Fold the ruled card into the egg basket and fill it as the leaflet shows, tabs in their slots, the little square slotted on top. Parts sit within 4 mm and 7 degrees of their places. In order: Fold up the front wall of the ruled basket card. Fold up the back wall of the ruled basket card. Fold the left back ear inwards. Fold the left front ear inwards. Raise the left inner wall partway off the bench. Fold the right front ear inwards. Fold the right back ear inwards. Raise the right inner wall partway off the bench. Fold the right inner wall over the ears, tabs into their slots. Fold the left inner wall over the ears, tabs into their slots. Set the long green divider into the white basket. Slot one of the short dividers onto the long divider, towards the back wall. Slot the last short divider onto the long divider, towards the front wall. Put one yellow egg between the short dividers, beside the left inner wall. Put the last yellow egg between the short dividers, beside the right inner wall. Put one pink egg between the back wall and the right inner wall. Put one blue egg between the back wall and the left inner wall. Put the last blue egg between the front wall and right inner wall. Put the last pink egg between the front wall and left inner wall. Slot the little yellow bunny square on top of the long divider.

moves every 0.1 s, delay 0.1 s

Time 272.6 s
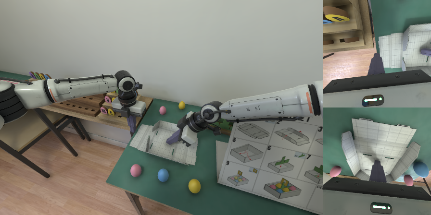C540 R509623335451586517469501405000e589523284 L465620348496600501595504470000e407543306

hold
L500502502500500500500
hold
L500507501
L500518501500500501500
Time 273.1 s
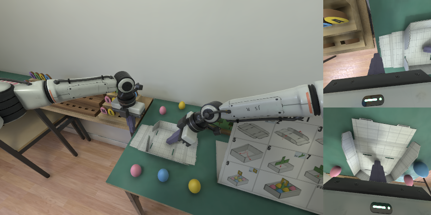C540 R508623335451586517469501405000e589523284 L465620348496600502595505469000e406543306

L502522501
L507514499
L509504499
L508502499
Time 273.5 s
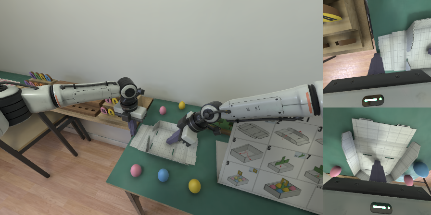C540 R509623335451586517469501405000e589523284 L467625348494600502595506469000e409546306

L505499500e502496501
L505496500e501493501
L506492500e501495501
L507491499e501496501
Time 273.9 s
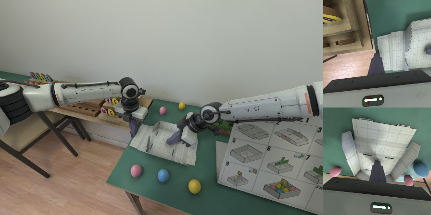C540 R509624335451586517469501405000e589523284 L467624348493600502595507470000e409544307

L505494500e498497499
L497502502
L493509504
L494513504
